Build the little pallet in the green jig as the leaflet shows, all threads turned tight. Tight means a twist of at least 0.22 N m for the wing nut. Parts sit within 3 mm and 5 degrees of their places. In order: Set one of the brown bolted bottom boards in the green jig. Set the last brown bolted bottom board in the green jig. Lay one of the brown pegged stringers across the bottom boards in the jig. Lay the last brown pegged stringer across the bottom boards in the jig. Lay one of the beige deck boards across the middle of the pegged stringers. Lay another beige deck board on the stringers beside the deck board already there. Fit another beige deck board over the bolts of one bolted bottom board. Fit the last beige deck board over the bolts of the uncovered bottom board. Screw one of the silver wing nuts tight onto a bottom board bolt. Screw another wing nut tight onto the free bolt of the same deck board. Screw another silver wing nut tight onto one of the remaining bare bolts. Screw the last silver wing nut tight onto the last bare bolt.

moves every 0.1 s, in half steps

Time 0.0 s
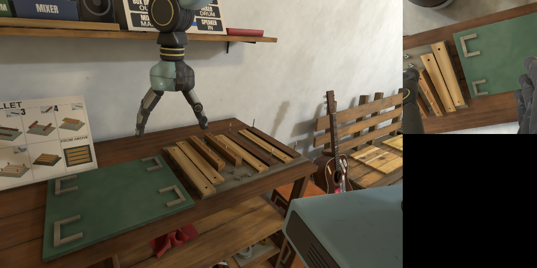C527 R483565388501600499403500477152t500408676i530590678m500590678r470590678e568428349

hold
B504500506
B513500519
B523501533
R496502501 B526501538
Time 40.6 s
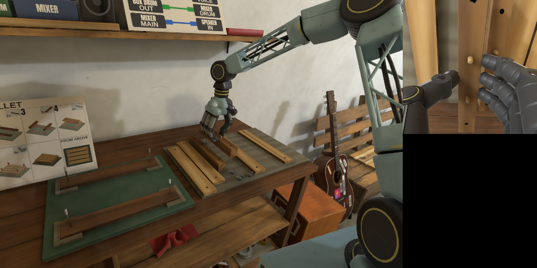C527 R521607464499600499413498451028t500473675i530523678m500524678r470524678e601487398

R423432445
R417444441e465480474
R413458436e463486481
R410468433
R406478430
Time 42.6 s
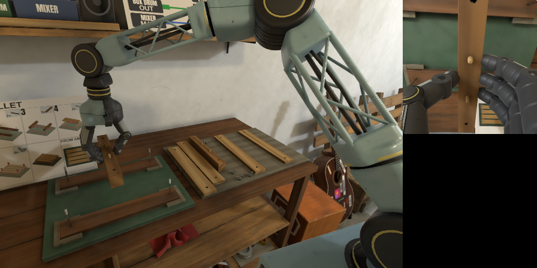C527 R428594394499600499413499451028t500473675i530523678m500524678r470524678e543493383

R408502427e425538474
R411502430
R416504433e429546481
R427504439e441558500
R450514461e461554516
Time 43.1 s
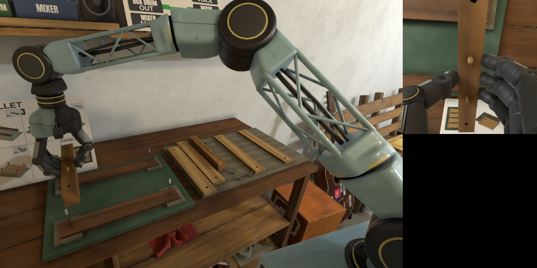C527 R407595377499600499413499451028t500473675i530523678m500524678r470524678e524505378

R474522482e479536514
R494516494e492514507
hold
hold
hold
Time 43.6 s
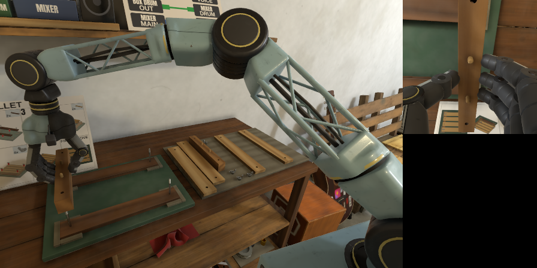C527 R405598375499600499413498451028t500473675i530523678m500524678r470524678e521510380

hold
R499506496499502503500
R498516494499502504500
R498518494499500504500
R499514498
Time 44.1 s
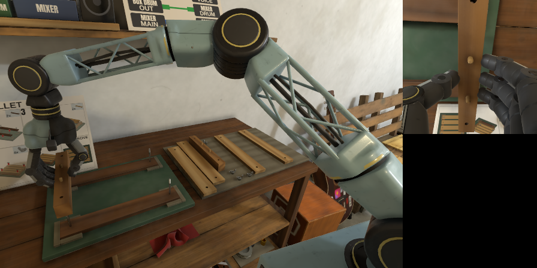C527 R405601375496600499413496451028t500473675i530523678m500524678r470524678e521510380

R500510500
R502512499
R502508499
hold
hold
hold
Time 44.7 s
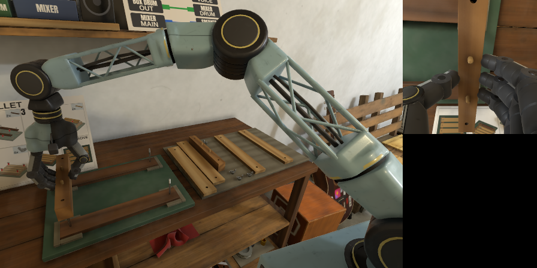C527 R405604375496600499413496451028t500473675i530523678m500524678r470524678e521511381

R500512500
R500528500
R500544500
R500546500
R502540499
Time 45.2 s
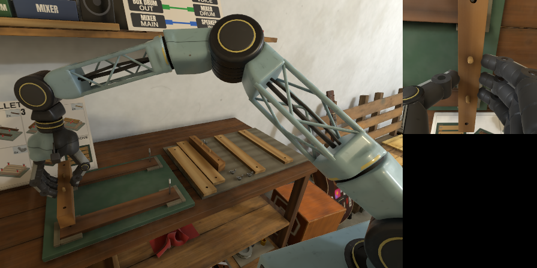C527 R405611375496600499413496451028t500473675i530523678m500524678r470524678e520513382

R503532501500500500500
R503522501
R500514500
R499506498
hold
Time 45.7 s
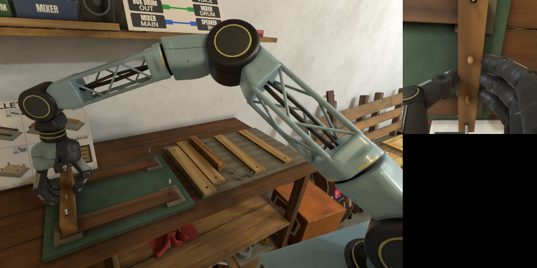C527 R405617375497600499413496451028t500473675i530523678m500524678r470524678e519515382

hold
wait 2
R501500502t500522492i500486495m500487495r500487495
R501502502t500508498i500495499m500495499r500495499e498508507
Rt500499500i500501500m500501500r500501500
R502498499
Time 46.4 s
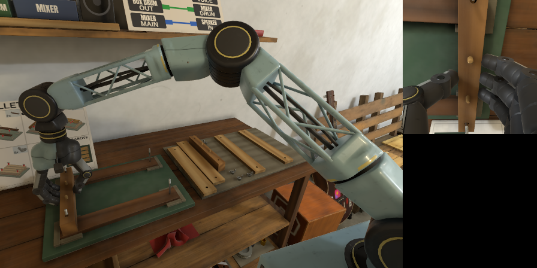C527 R405617375496600499413496451031t500471675i530525678m500525678r470525678e519516383

R503484501i500501500m500501500r500501500
R508466505t500500499
R527450522t500498500i500503500m500503500r500503500
R552448539t500498500i500502500m500502500r500502500
R574460558499500498500t500496501i500505500m500505500r500505500
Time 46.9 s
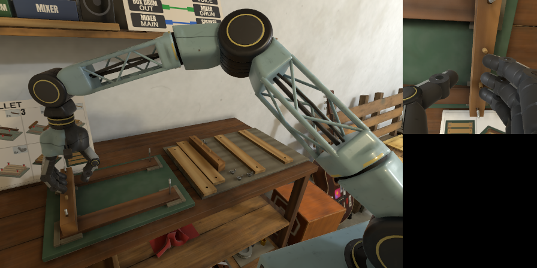C527 R412608380496600499413496451035t500469675i530527678m500528678r470528678e525510384

R588472566e577458536
R592482571e581462536
R594482570e582462532
R593482568e581464524
R592482571e580466522
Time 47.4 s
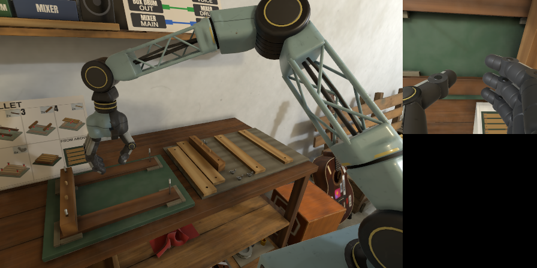C527 R435603398497600499413496451041t500467676i530531678m500531678r470531678e546499392

R592484573e577470519
R592486571501500497500e576474517
R592490571
R592494573
R592496573
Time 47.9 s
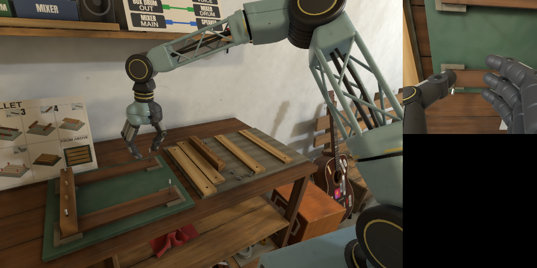C527 R459600416497600499413497451041t500467676i530531678m500531678r470531678e566492396

R592500573499500498500
R590504574e566492517
R589510576e564498517
R589514576e559502517
R589518574e557504516
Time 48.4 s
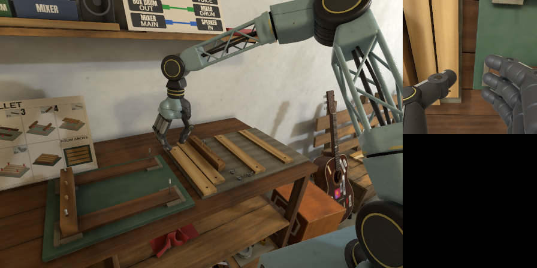C527 R481602435497600499413497451041t500467676i530531678m500531678r470531678e583490399

R587522575501500497500e553506517
R587526575e551510518
R586528573
R585526571
R580526567
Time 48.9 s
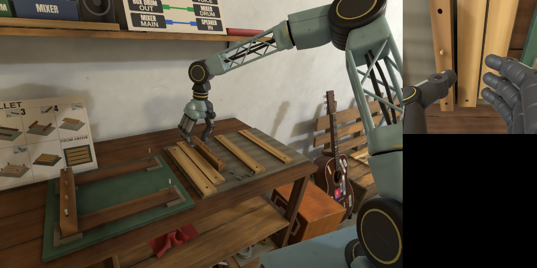C527 R503609454498600499413498451041t500467676i530531678m500531678r470531678e597492403

R569524560
R547526541
R522526520
R506518504
R500508500
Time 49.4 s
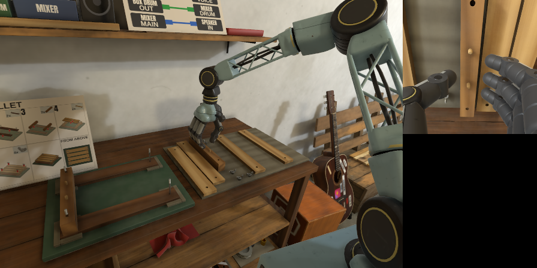C527 R512615461498600499413498451041t500467676i530531678m500531678r470531678e602495406

hold
hold
R500512500
R502524499e500514513
R499532498
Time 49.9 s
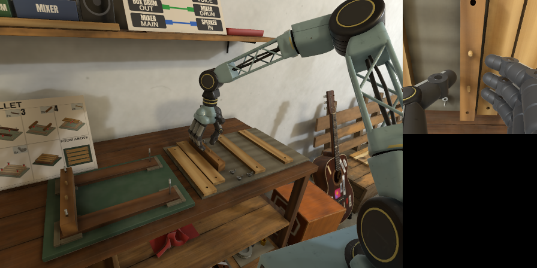C527 R512618461498600499413498451041t500467676i530531678m500531678r470531678e602497407

R500530500
R499524498
R500522500
R500514500
hold
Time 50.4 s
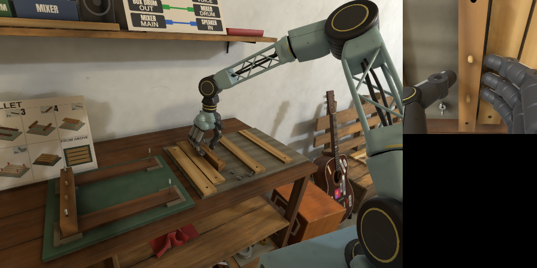C527 R511623461498600499413498451041t500467676i530531678m500531678r470531678e601499410

hold
hold
Rt500503500i500496500m500496500r500496500
Rt500505500i500494500m500495500r500495500
Rm500495500r500495500
Rt500504500i500494500m500495500r500495500
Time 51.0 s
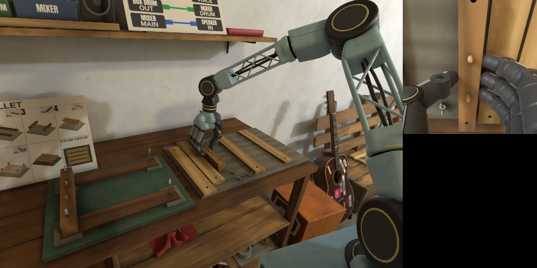C527 R511623461498600499413498451033t500470676i530526678m500526678r470526678e601499410

Rt500499500i500494500m500495500r500495500
Rt500501500i500499500m500499500r500499500
Rt500512496i500494498m500495498r500495498
Rt500525491i500489496m500489496r500490496
Rt500533485i500484493m500484494r500484494
Rt500531486
R499490498i500483493m500483494r500483494
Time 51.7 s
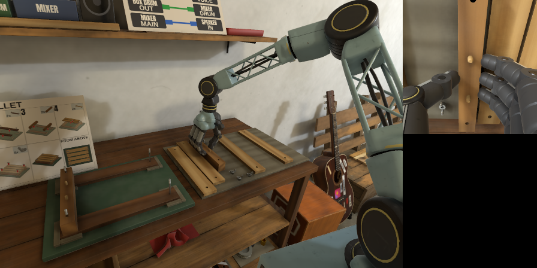C527 R511623461498600499413498451028t500473675i530524678m500524678r470524678e601499410

R495472493t500530487i500482494
R483458476
R466452453
R449448431
R439444420e471466466
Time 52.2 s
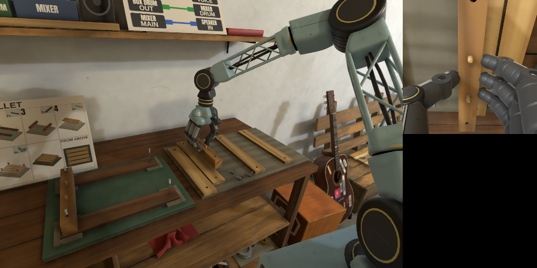C527 R505614452498600499413498451028t500473675i530524678m500524678r470524678e598493404

R436444417e469468467
R436446417e467470467
R435448415e464472466
R433450416e462478467
R430458417
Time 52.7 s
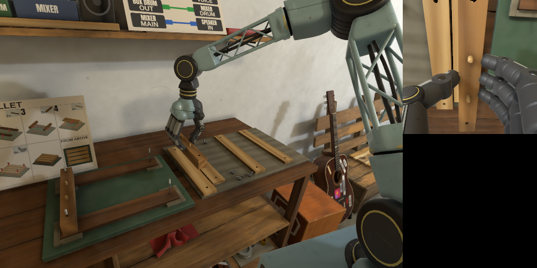C527 R489601431499600500413499451028t500473675i530524678m500524678r470524678e590485395

R423466417
R421476422
R425486429
R442500446
R465514468
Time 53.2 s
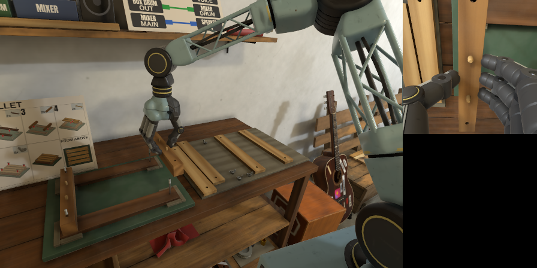C527 R470596412499600500413499451028t500473675i530524678m500524678r470524678e577484390

R484518486
hold
hold
hold
hold
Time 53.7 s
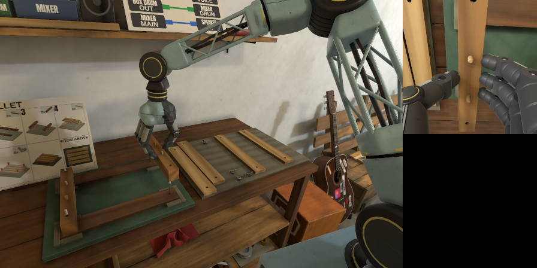C527 R468598411499600499413499451028t500473675i530524678m500524678r470524678e575485391

R499508503499502503500
R499516503498502505500
R499518503e507508514
R501514502
R500510500
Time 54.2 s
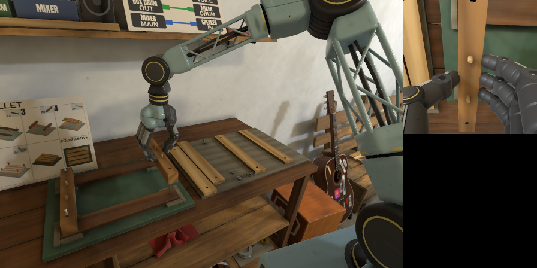C527 R468601411496600498413496452028t500473675i530524678m500524678r470524678e575486393

R500512500
hold
hold
hold
hold
hold
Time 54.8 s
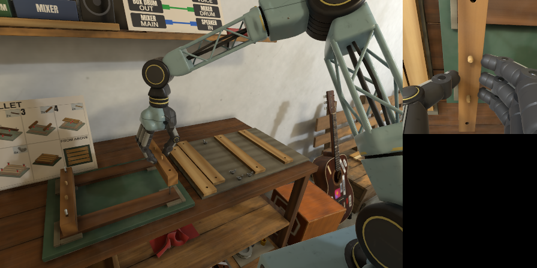C527 R468603411496600498413496452028t500473675i530524678m500524678r470524678e575487393

R501514497
R501530497
R500546500
R501548502
R500542500
